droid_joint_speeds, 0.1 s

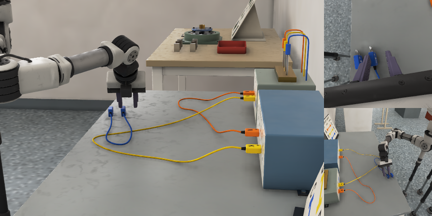R joints 65 83 -90 124 -72 70 -46, 613 102 40, -12 55 -83, 98 19 -1, 35. Torso joints 568. Camera 974 -1332 452, -17 95 -28, 99 17 -2

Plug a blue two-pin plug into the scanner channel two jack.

[0.11, -0.01, -0.03, 0.12, -0.02, -0.01, 0.01, 0.68, 0.000]
